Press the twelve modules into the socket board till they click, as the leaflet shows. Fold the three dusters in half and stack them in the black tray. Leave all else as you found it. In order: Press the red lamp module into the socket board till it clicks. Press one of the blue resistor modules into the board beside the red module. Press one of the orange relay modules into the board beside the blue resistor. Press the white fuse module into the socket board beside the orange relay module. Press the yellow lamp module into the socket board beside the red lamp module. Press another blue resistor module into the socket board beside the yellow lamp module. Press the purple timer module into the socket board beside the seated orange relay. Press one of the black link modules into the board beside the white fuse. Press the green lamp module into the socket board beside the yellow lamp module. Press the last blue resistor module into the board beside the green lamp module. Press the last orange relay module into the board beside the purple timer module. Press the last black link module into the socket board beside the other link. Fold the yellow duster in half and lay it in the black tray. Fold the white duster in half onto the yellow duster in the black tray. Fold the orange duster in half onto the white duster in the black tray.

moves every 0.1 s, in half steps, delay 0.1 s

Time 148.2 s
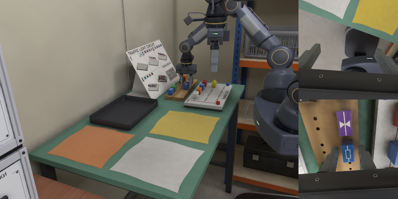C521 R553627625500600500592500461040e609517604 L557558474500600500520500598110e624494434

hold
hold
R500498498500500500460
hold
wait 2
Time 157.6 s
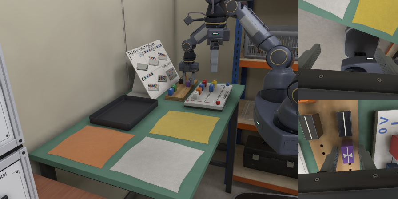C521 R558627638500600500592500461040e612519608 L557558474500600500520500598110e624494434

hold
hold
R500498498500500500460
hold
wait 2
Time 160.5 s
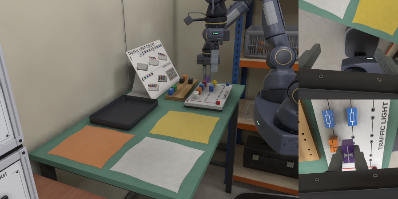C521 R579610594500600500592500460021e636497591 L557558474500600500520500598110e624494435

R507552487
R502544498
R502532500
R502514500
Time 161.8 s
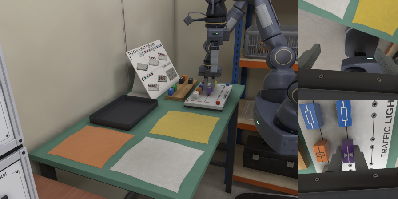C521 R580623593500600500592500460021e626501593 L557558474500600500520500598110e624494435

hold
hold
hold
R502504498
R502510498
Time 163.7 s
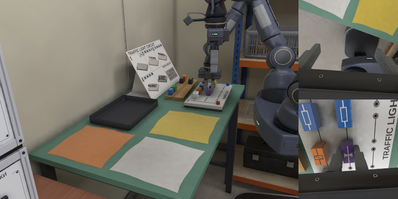C521 R580625593500600500592500460021e625502594 L557558474500600500520500598110e624494435

hold
hold
R502494500502500500519
hold
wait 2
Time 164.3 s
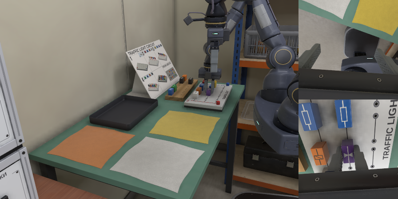C521 R580625593500600500592500460031e625502594 L557558474500600500520500598110e624494435

R500498498
hold
hold
hold
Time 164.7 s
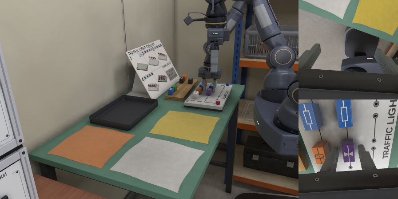C521 R579624593500600501592500460040e625502593 L557558474500600500520500598110e624494435

R502488500
R502476500
R502460498
R502450500
R496442516
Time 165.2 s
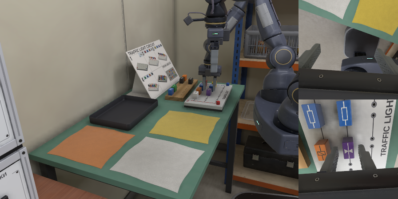C521 R580620593500600501592500460040e629500593 L557558474500600500520500598110e624494435

R490446535
R486464559
R483488573
R480498580
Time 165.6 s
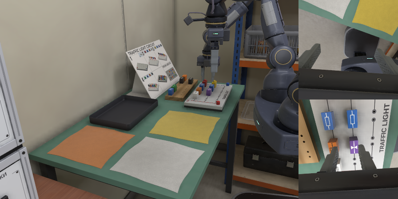C521 R578609600500600501592501460040e635498593 L557558474500600500520500598110e624494435

R478500580
R478498580500498500500
R478498578
R478498580
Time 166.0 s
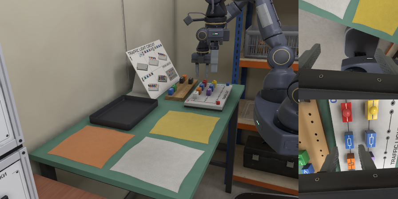C521 R572609619500600500592500461040e629503598 L557558474500600500520500598110e624494435

R478500580
R480500582
R480500580e476534534
R480502578
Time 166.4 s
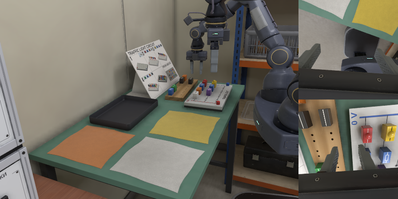C521 R567609636500600500592500461040e624509604 L557558474500600500520500598110e624494435

R481512572500498502500
R485536553
R491558529
R497562510502500500500
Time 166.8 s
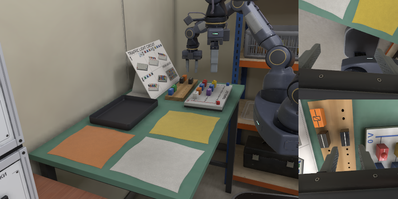C521 R564613649500600499592500461040e619515610 L557558474500600500520500598110e624494434

R502556500
R502542498
R502528498
R502514498
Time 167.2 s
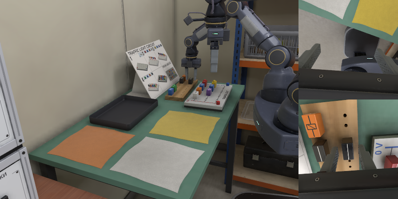C521 R563625650500600500592500461040e615520613 L557558474500600500520500598110e624494434

hold
hold
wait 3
R500496498
hold
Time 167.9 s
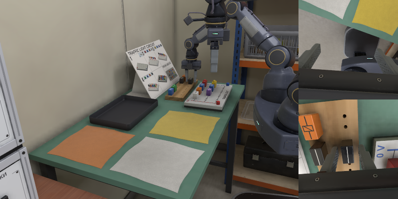C521 R563627650500600500592500461040e614521613 L557558474500600500520500598110e624494434

hold
R500498500
hold
R500498498500500500460
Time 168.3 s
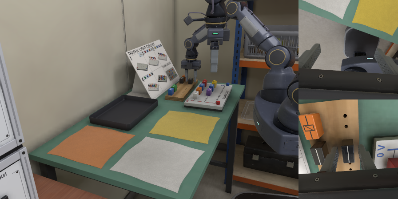C521 R563627650500600500592500461040e614521613 L557558474500600500520500598110e624494435

R502498498
hold
hold
hold
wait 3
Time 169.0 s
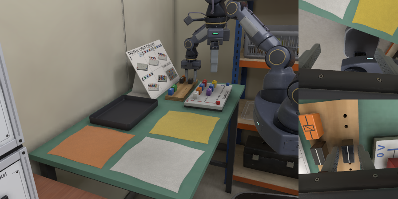C521 R563627650500600500592500461023e614521613 L557558474500600500520500598110e624494434

hold
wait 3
R502488498
R502476498
R500462498
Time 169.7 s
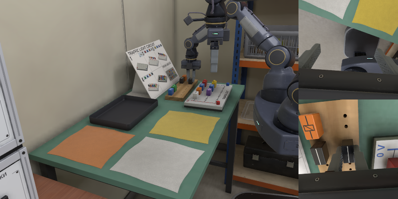C521 R563626650500600500592500461021e615521613 L557558474500600500520500598110e624494434

R500452498
R502440498
R503430494
R505434474
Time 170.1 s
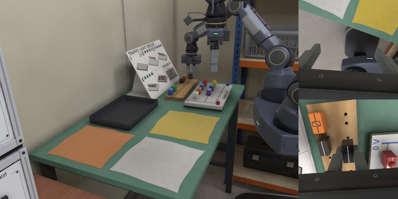C521 R563615650500600500592500461021e619515610 L557558474500600500520500598110e624494434

R507444450
R511468431
R512486421
R513498415
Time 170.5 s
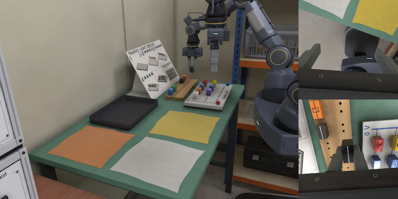C521 R564606641500600500592500461021e623509605 L557558474500600500520500598110e624494435

R513498413500502500500
R515498415e522478480
R515498413
R513500415
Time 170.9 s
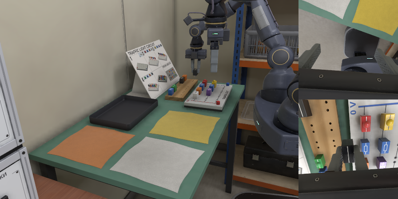C521 R567606621500600501592500461021e629502598 L557558474500600500520500598110e624494435

R513498415
R513498415
R513498413498502500500
R513498413
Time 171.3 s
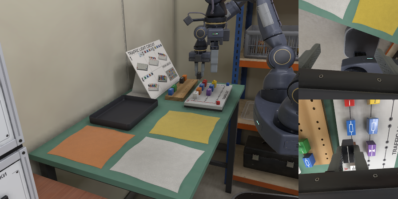C521 R569606606500600501592500460021e631500594 L557558474500600500520500598110e624494435

R515498415
R515500415
R512506417
R511524433500500500500
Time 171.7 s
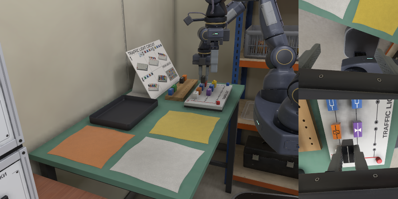C521 R571606588500600500592500460021e632498590 L557558474500600500520500598110e624494435

R509542453
R505550474
R503548492
R502540500
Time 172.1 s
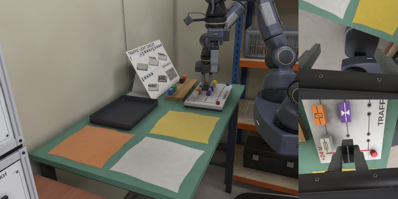C521 R573613577500600500592500460021e627499588 L557558474500600500520500598110e624494435

R502526500
R502514500
hold
hold
